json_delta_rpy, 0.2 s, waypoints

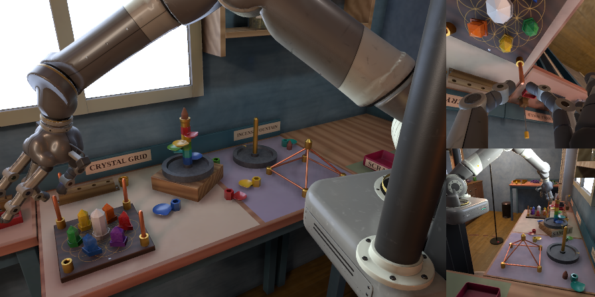R 417 667 117, 18 26 -95, -65 75 9, 18, tips 0 -22 176, 30 116 163, 0 20 178, -30 118 163. Camera -316 446 519, 88 -23 -42, -25 -97 -1

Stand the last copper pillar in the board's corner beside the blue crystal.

{"arm": {"position": {"x": 33.3, "y": 3.5, "z": 30.7}, "rotation": {"roll": 0.0, "pitch": 0.0, "yaw": -2.5}, "grip": 0.13, "thumb": {"thumb_x": 0.0, "thumb_y": -0.5, "thumb_z": 0.2}, "index": {"index_x": 0.0, "index_y": 5.8, "index_z": -3.8}, "middle": {"middle_x": 0.0, "middle_y": -0.2, "middle_z": -0.1}, "ring": {"ring_x": 0.0, "ring_y": 5.2, "ring_z": -5.2}}}
